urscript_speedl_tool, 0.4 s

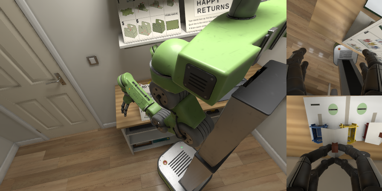R 43 764 991, -1 100 8, -97 1 -25, 8, tips 19 -10 146, 18 14 146, -18 5 145, -18 -5 145. L -146 714 560, 0 100 0, 80 0 60, 126, tips 18 74 147, 18 -74 147, -18 -74 147, -18 74 147. Base. Camera 932, -7 73 68, 100 10 0

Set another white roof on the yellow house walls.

speedl(in_tool([0.021, 0.121, 0.045, 0.01, 0.01, 0.01]), a=5) # right
rq_move(255) # right
set_thumb([0.000, 0.000, 0.000]) # right
set_index([0.000, 0.000, 0.000]) # right
set_middle([0.000, 0.000, 0.000]) # right
set_ring([0.000, 0.000, 0.000]) # right
speedl(in_tool([0.000, -0.001, 0.000, 0.00, 0.00, 0.00]), a=5) # left
rq_move(0) # left
set_thumb([0.000, 0.000, 0.000]) # left
set_index([0.000, 0.000, 0.000]) # left
set_middle([0.000, 0.000, 0.000]) # left
set_ring([0.000, 0.000, 0.000]) # left
set_base([0.000, 0.000, 0.000])
